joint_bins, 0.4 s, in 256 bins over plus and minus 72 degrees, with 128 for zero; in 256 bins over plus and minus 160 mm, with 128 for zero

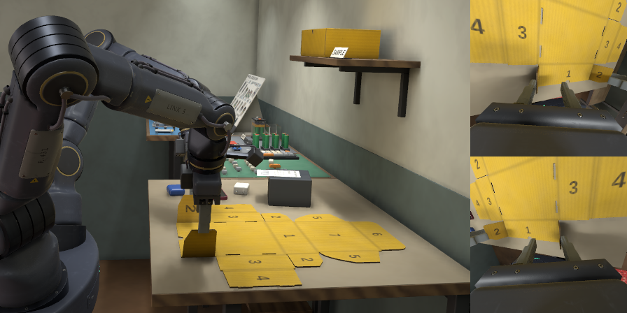R joints 42 25 67 112 -24 59 36, 386 -105 83, 0 39 -92, -1 -92 -39, 50. L joints 44 24 66 111 -22 59 31, 388 116 83, 0 -40 -92, 0 -92 40, 50. Torso joints 391. Base. Camera 288 -1143 404, 15 97 -19, 99 -14 3

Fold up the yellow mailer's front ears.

131 136 131 132 134 114 125 105 131 138 133 132 133 115 126 106 128 128 128 128
